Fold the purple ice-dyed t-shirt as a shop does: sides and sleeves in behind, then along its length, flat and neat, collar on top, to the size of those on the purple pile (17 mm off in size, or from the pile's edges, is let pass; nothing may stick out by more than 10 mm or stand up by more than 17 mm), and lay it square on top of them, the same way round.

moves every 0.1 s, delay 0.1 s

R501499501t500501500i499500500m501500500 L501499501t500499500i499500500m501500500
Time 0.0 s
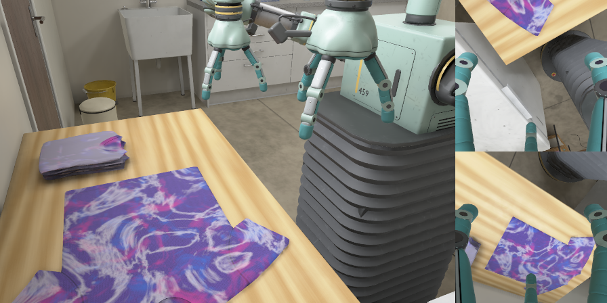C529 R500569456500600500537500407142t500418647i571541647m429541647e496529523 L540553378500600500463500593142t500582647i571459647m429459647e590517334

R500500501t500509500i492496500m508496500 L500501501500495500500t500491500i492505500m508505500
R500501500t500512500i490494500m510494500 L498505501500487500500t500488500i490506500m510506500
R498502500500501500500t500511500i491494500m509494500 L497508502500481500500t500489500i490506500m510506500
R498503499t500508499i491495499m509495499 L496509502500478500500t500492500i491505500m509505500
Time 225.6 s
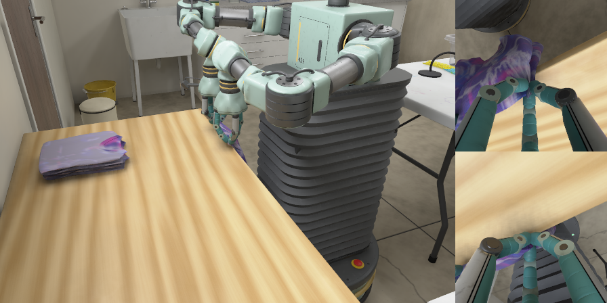C529 R487620520500600500562500578001t500493646i504503647m488505646e467547586 L500620485500600500537500407002t500504647i511494647m492492647e532565423

hold
hold
hold
hold
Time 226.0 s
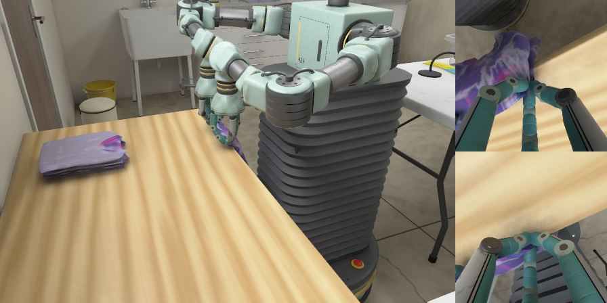C529 R485620519500600500562500578001t500493646i504503647m488505646e467547585 L499620485500600500537500407002t500504647i511494647m492492647e532565423

hold
hold
hold
hold
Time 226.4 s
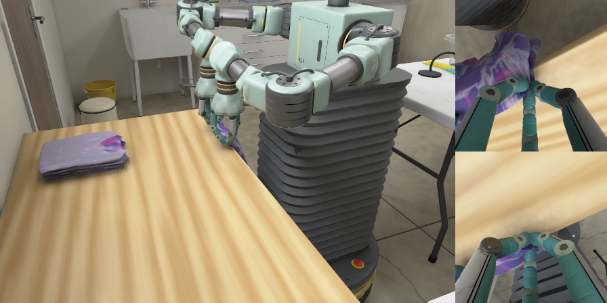C529 R485620519500600500562500578001t500493646i504503647m488505646e467547585 L499620485500600500537500407002t500504647i511494647m492492647e532565423

hold
hold
hold
hold
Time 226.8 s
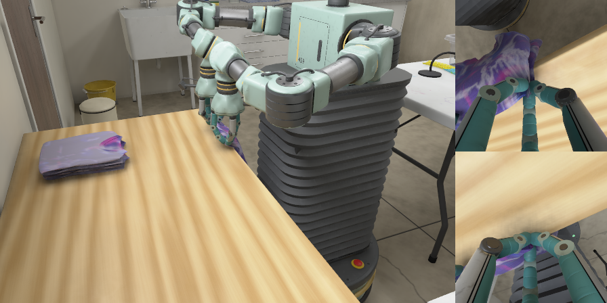C529 R485620519500600500562500578001t500493646i504503647m488505646e467547585 L499620485500600500537500407002t500504647i511494647m492492647e532565423

hold
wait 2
R496499499 L496498499
R491499498 L491498498
R487499496 L486498496
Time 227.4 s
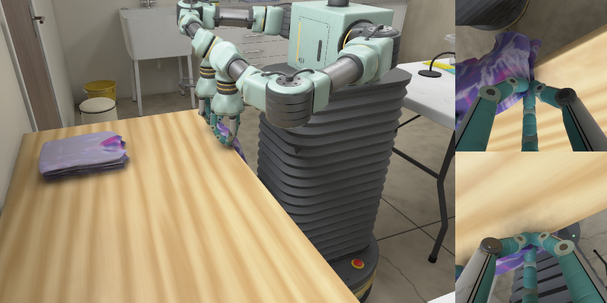C529 R485620519500600500562500578001t500493646i504503647m488505646e467547585 L499620485500600500537500407002t500504647i511494647m492492647e532565423

R485499495 L485499495
R485499494 L484499494
R484499494 L485499494
R485498494 L485499494
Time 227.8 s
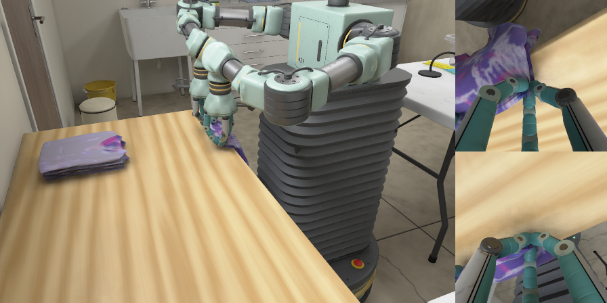C529 R480620517500600500562500578001t500493646i504503647m488505646e467547585 L493620483500600500537500407002t500504647i511494647m492492647e531565424

R484498494 L485499494
R485499494 L484499494
R484499494 L484498494
R485499494 L484498494
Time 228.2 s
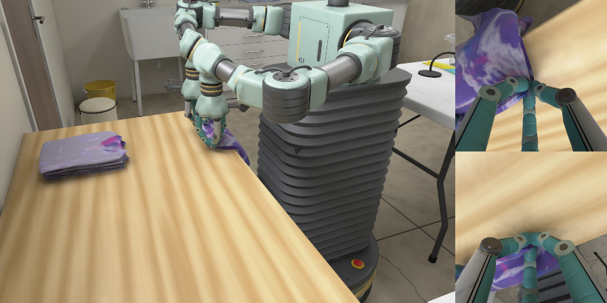C529 R474620515500600500562500578001t500493646i504503647m488505646e467547584 L488620481500600500537500407002t500504647i511494647m492492647e530564425

R484499494 L485498494
R485499494 L485499494
R484499494 L485499494
R485499494 L485499494
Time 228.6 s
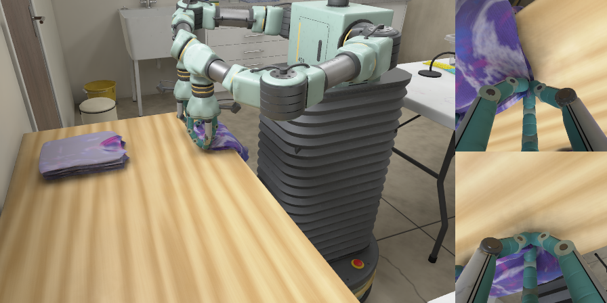C529 R468620513500600500562500578001t500493646i504503647m488505646e467547582 L482620478500600500537500407002t500504647i511494647m492492647e529563426

R485499495 L485499494
R490499497 L490499496
hold
hold
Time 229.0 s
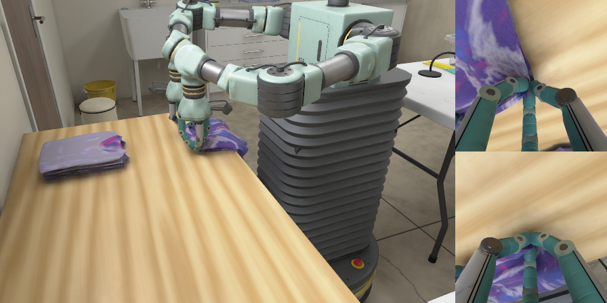C529 R463620511500600500562500578001t500493646i504503647m488505646e467547580 L476620476500600500537500407002t500504647i511494647m492492647e527562427

hold
R501498500
hold
hold
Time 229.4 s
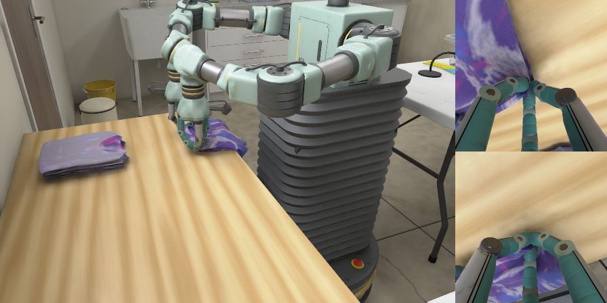C529 R463620511500600500562500578001t500493646i504503647m488505646e467547580 L476620476500600500537500407002t500504647i511494647m492492647e527562428

hold
hold
hold
hold
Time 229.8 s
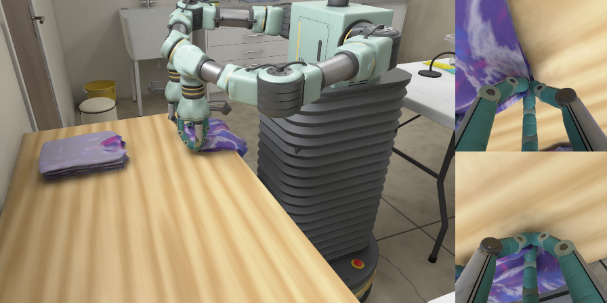C529 R462620511500600500562500578001t500493646i504503647m488505646e467547580 L476620476500600500537500407002t500504647i511494647m492492647e527562427

hold
hold
hold
hold
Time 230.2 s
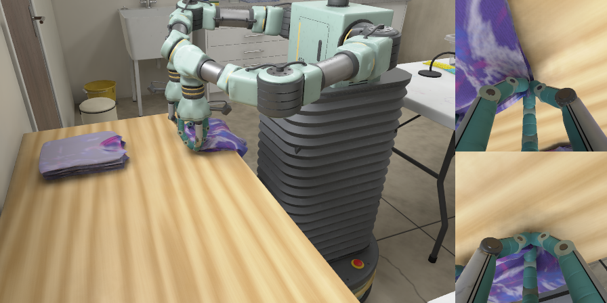C529 R463620511500600500562500578001t500493646i504503647m488505646e467547580 L476620476500600500537500407002t500504647i511494647m492492647e527562427

hold
hold
hold
R496499498 L495498498
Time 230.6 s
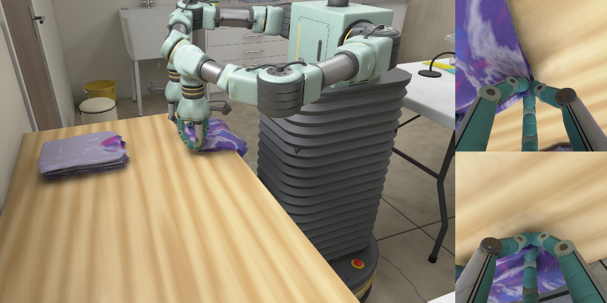C529 R463620511500600500562500578001t500493646i504503647m488505646e467547580 L476620476500600500537500407002t500504647i511494647m492492647e527562427

R490498496 L490498496500499499500
R485499494 L485498494
R484499493 L484499494
R484499493 L483499494
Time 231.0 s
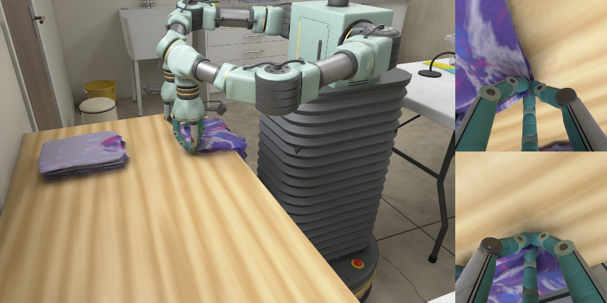C529 R459620509500600500562500578001t500493646i504503647m488505646e467547578 L472620474501600500538500407002t500504647i511494647m492492647e526561429

R484498494 L484499494
R484498494 L484498494
R484499494 L484498494
R484499494 L483498494
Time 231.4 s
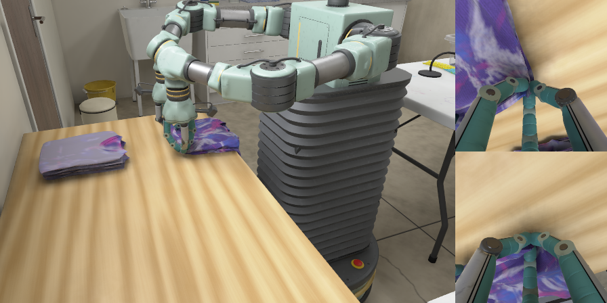C529 R453620506500600500562500578001t500493646i504503647m488505646e467547575 L466620472501600500538500407002t500504647i510494647m492492647e524561431

R484499494 L484499493
R484499494 L484499494
R484499494 L484499494
R484499494 L484498494
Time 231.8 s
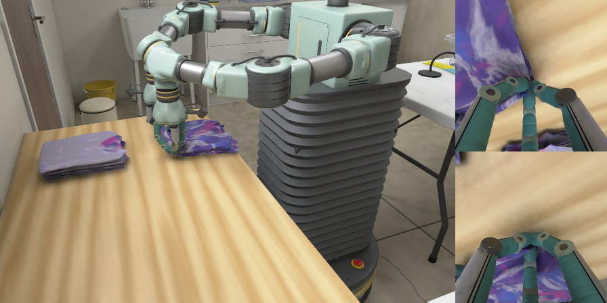C529 R447620504500600500562500578001t500493646i504503647m488505646e468547571 L460620470501600500537500407002t500504647i510494647m492492647e522560435

R484499494 L484498494
R484499494 L484498494499500501500
R484499493 L484499494
R484498494 L484499494
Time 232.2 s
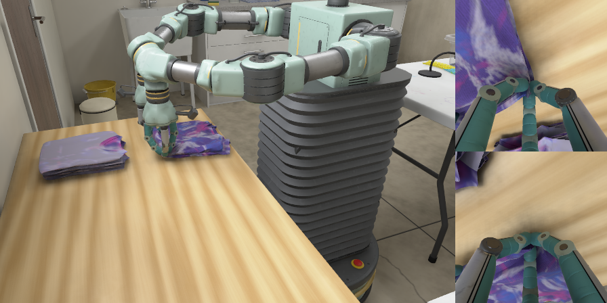C529 R441620502500600500562500578001t500493646i504503647m488505646e469548566 L454620468501600500537500407002t500504647i510494647m492492647e519559439

R484498494 L484499493
R484498494 L484498494
R485499494 L485498494
R490499496 L490498496
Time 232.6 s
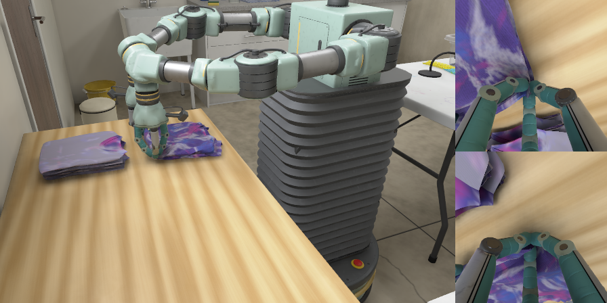C529 R434620499500600500562500578001t500493646i504503647m488505646e470549560 L448620465500600500537500407002t500504647i510494647m492492647e516558444

hold
hold
hold
hold
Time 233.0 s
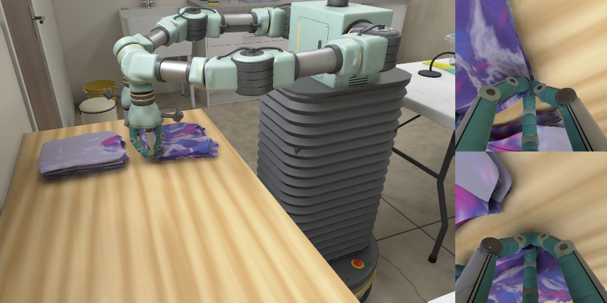C529 R432620498500600500562500578001t500493646i504503647m488505646e471550557 L446620464500600500537499407002t500504647i510494647m492492647e515558447

hold
L501499499t500481487i475515482m523517482
L500499499t500497495i489506492m509508492
L499499498t500516499i507496499m491498499
L499498498t500521500i513492500m485494500
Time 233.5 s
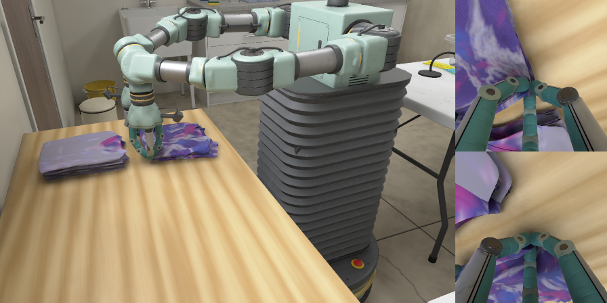C529 R432620498500600500562500578001t500493646i504503647m488505646e471550557 L445620464500600499537499407003t500507646i511495646m492493646e514558447

L499498498t500523500i515490501m482491501
L499498498t500511500i510494501m488494501
L499499498t500503500m496497500
L499499498
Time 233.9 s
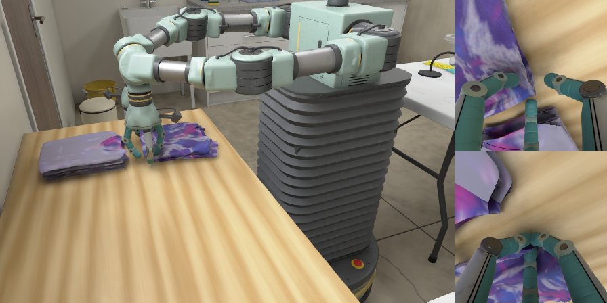C529 R432620498500600500562500578001t500493646i504503647m488505646e471550557 L444620463500600499538499407040t500528646i524486646m476486646e514558449

L499499498i499500500m501500500
L499499497i499500500
L500499497m500501501
L500498497
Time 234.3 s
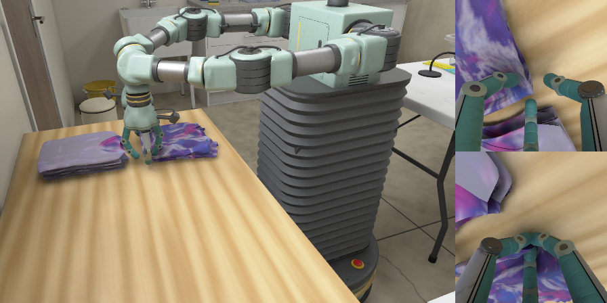C529 R432620498500600500562500578001t500493646i504503647m488505646e471550557 L443620462500600499537499407038t500527647i524486646m477486646e513558450

hold
L501498500
Lm499499500
hold
